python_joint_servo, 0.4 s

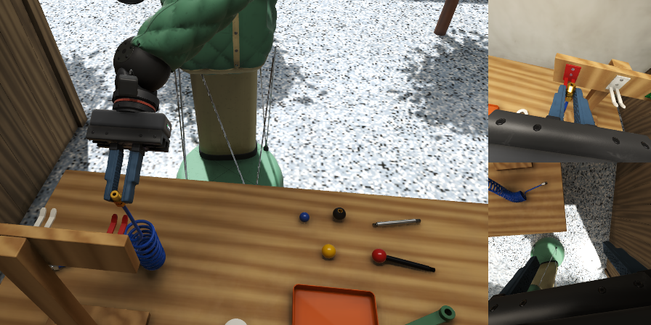R joints 2 122 16 114 126 -92 29, 556 -490 493, 0 0 -100, 0 -100 0, 110. L joints 132 7 -129 105 -130 52 -66, 852 -143 359, 88 -14 -46, -16 -99 -1, 15. Torso joints 603. Camera 1192 22 787, -67 3 -74, 5 100 0
right.servo_j([0.036, 2.121, 0.288, 1.990, 2.198, -1.607, 0.503])
right.gripper.move(0.110)
left.servo_j([2.310, 0.125, -2.252, 1.833, -2.266, 0.910, -1.159])
left.gripper.move(0.015)
torso.move(0.603)

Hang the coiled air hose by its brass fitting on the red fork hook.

right.servo_j([0.039, 2.120, 0.287, 1.991, 2.198, -1.609, 0.504])
left.servo_j([2.237, 0.136, -2.215, 1.757, -2.280, 0.914, -1.230])
left.gripper.move(0.000)
